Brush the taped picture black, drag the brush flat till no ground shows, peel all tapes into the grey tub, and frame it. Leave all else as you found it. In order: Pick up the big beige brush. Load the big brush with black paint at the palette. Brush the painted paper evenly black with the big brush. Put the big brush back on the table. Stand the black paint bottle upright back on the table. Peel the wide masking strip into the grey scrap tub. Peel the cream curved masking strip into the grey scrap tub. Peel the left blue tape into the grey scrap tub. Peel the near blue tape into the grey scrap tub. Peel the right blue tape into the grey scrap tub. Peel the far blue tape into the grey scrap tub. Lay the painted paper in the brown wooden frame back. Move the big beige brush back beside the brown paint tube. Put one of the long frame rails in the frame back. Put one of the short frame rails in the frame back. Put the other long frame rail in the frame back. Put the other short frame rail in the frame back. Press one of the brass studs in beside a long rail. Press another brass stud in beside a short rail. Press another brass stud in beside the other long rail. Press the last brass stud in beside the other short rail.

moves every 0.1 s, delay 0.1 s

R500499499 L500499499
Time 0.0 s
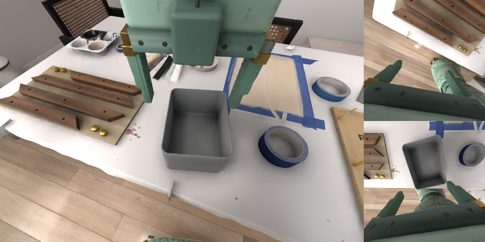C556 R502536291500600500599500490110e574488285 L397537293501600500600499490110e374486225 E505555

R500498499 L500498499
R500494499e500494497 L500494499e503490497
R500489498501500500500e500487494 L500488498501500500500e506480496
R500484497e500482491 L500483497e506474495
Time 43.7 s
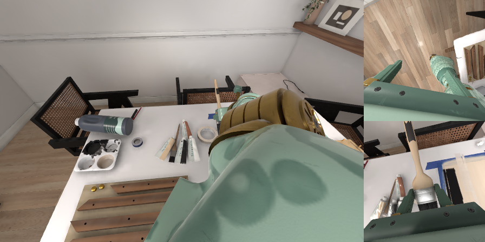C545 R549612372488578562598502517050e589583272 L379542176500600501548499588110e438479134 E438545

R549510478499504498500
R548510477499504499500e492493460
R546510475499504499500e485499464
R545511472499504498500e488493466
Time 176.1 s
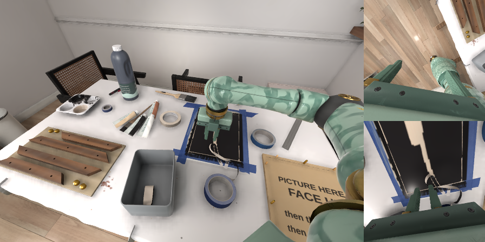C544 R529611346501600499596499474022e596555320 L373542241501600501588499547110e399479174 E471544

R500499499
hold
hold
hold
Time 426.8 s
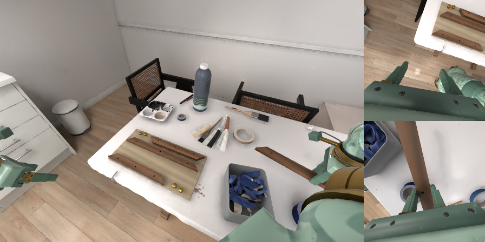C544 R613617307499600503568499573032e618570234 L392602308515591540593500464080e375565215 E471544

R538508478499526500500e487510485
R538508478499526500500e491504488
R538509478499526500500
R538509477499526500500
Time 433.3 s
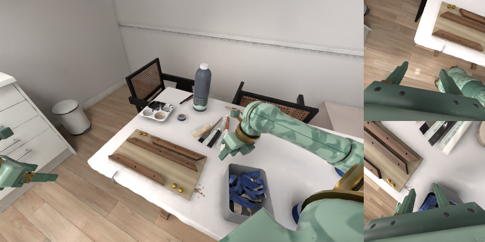C544 R539617331480598506588516544046e613574292 L392603308515591539593500464080e375566215 E471544

R440504511503487499500e443531533
R437505510503487499500e438526530
R437505508502487498500e436520525
R437505506502487497500e434515521
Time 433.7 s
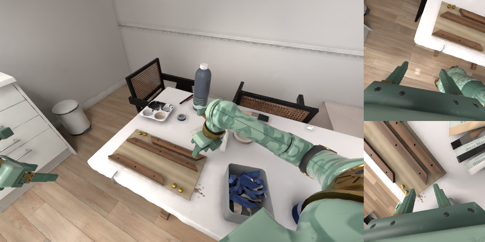C544 R514619335480598506579513561046e589586307 L392602308515591539593500464080e375566215 E471544

R437506504502487497500e434510516
R438507503502487496500e434505511
R438508502502487495500e432500506
R438509501501488495500e432496502
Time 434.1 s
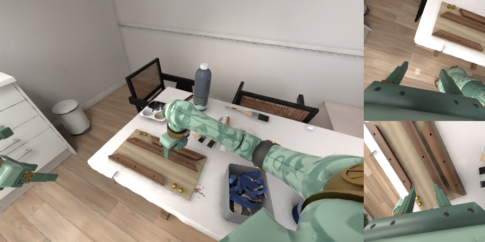C544 R486622337485599504566507575046e559591314 L392602308515591539593500464080e375566215 E471544

R438509500500488494500e431490498
R439509499500488493500
R439509497499488493500
R456506497500491495500
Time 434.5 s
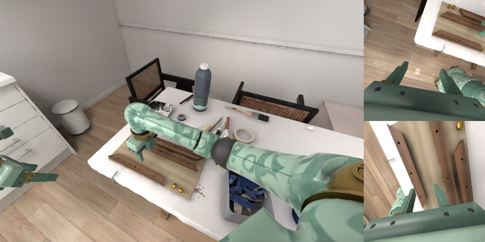C544 R459627338495600501551502586046e529586314 L392603308515591539593500464080e375566215 E471544

R481502499
R497500500
hold
hold
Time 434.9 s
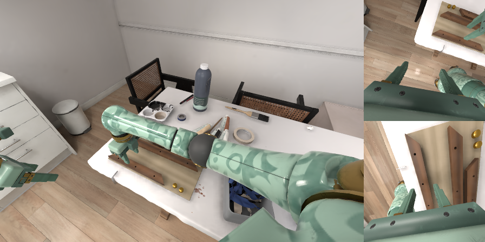C544 R448629337500600500544500590046e515580312 L392603308515591540593500464080e375566215 E471544

R501511498
R505528495
R507533494
R504526497
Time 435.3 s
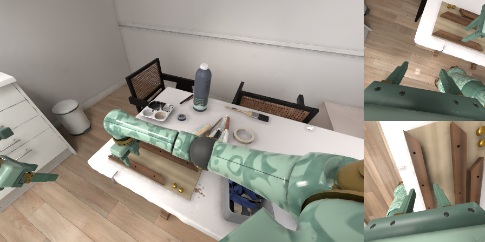C544 R449635336500600500544500590046e517582310 L392603308515591540593500464080e375566216 E471544

R501520499
R500517499
R500512499
hold
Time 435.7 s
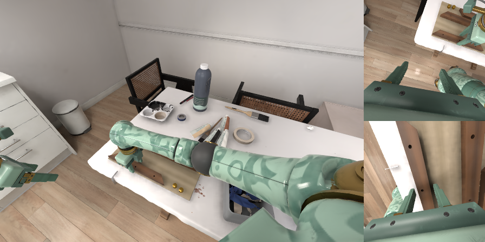C544 R450645335500600500544500590046e517585308 L392603308515591540593500464080e375566215 E471544

hold
R500500500500500500460
R501500500500500500460
R500499500500500500469
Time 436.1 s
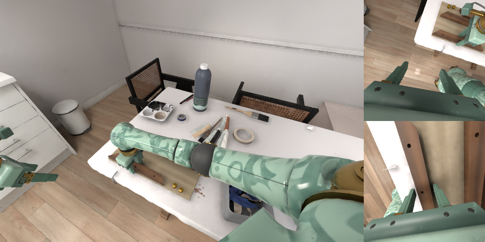C544 R450646335500600500544500590031e517585308 L392603308515591540593500464080e375566215 E471544

hold
hold
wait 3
R501482499
R501465499
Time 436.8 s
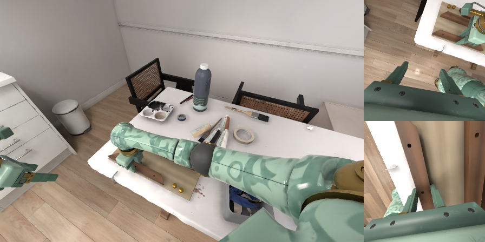C544 R450646335500600500544500590032e517585308 L392603308515591540593500464080e375566215 E471544

R501459500
R505462502500499500500
R524472509500498500500
R546484516499497501500
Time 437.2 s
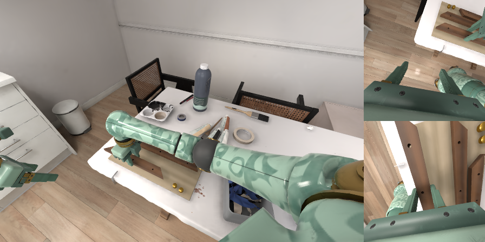C544 R451630335499600501544500590032e519583311 L392603308515591540593500464080e375566215 E471544

R557489519499497501500
R559490518500497501500
R559490515500497501500
R560490512500498501500
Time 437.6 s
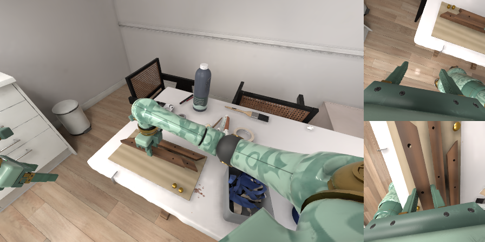C544 R473625343497600501540501592032e540587317 L392603308515591540593500464080e375566215 E471544

R560491509500498501500e556498502
R561491506500498501500e556497496
R561492502500498501500e557494492
R561492499500498501500e558491488
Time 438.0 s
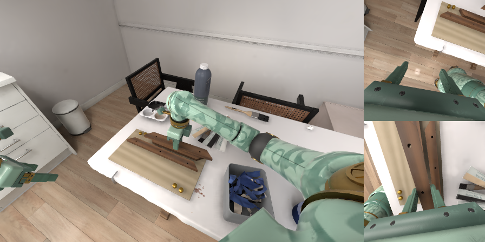C544 R499621347494600501536501593032e565586317 L392602308515591540593500464080e375566215 E471544

R561492496500499501500e558489483
R561493493500499502500
R560494489
R559495485500499501500e554479468
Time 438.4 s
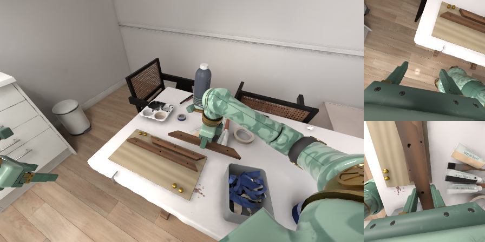C544 R525617345491600501534502594032e591582310 L392603308515591540593500464080e375566215 E471544

R556496482e550478463
R553496480500500501500e542481458
R552497477500500501500e534491449
R553498473500500501500e523503441
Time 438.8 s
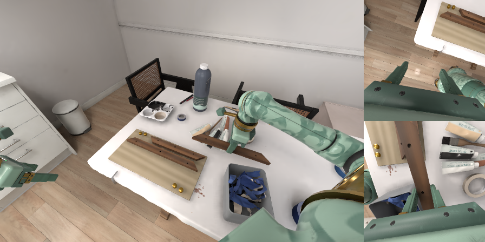C544 R550616337489599501534503594032e612573293 L392603308515591540593500464080e375566215 E471544

R553499469500501500500e514509435
R553500466e507509433
R551501464500501499500e499508434
R550502462500502499500e493506435
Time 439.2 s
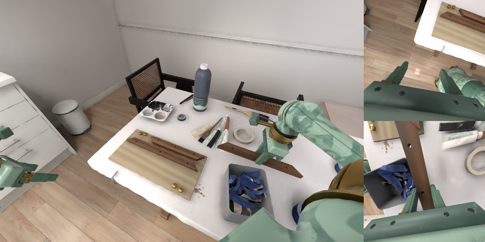C544 R572615324487599502534503594032e618577264 L392603308515591540593500464080e375566215 E471544

R547503460e488504438
R546504458500501499500e482503441
R544504457500502499500e478501445
R543505455e474501451
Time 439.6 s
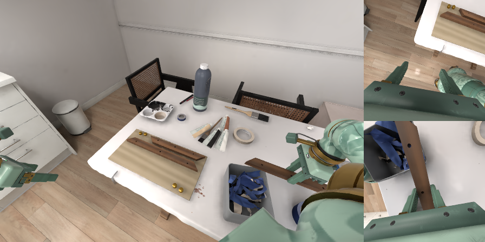C544 R593616307487599503536502593032e613580236 L392602308515591540593500464080e375566215 E471544

R542506453499502499500e471502457
R540506452499502498500e470503464
R539507452499502498500e470504470
R538508451499502498500e470505475
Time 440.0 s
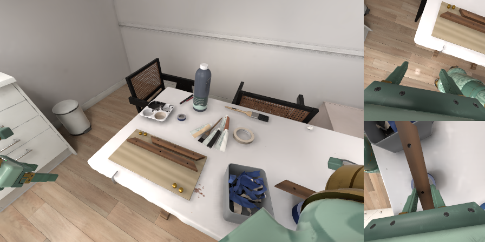C544 R611618287488599503539502592032e600581217 L392602308515591540593500464080e375566216 E471544

R537509450499502497500e472506481
R536509449499502497500e474508487
R535510449499502497500
R534510448499502496500
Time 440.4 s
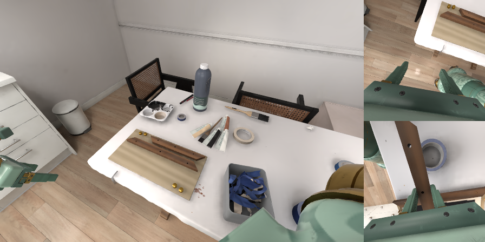C544 R629622262491600502541502591032e586584209 L392602308515591540593500464080e375565215 E471544

R533511448499502496500e483512502
R533512447499502496500e488514507
R532513447499502495500e493512509
R530512448498502495500e498509509
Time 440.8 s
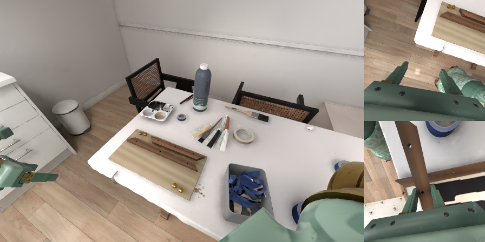C544 R642627243495600502544501590032e581588210 L392602308515591540593500464080e375566216 E471544

R519508464e500506507
R507503486e500503503
Re499501500
R500500500500500499500
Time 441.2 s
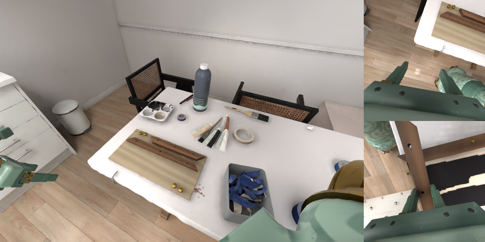C544 R650630228499600500545500589032e581591213 L392602308515591540593500464080e375566216 E471544

hold
hold
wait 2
R501499500
hold
